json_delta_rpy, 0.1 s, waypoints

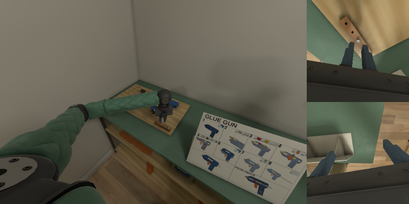R 645 -560 1168, 0 0 -100, 0 -100 0, 110. L 643 143 876, 0 0 -100, 45 -89 0, 19. Base. Head 20 40. Camera 141 26 1480, 71 26 -65, 34 -94 0

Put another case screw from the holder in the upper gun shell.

{"right": {"position": {"x": -0.2, "y": 0.1, "z": 0.2}, "rotation": {"roll": -0.1, "pitch": -0.1, "yaw": 0.0}}, "left": {"position": {"x": 0.0, "y": 0.0, "z": -10.0}, "rotation": {"roll": 0.0, "pitch": 0.0, "yaw": -0.1}}, "base": {"forward": -0.1, "left": 0.1, "turn_left": 0.1}, "head": {"pan": -0.6, "tilt": 0.1}}
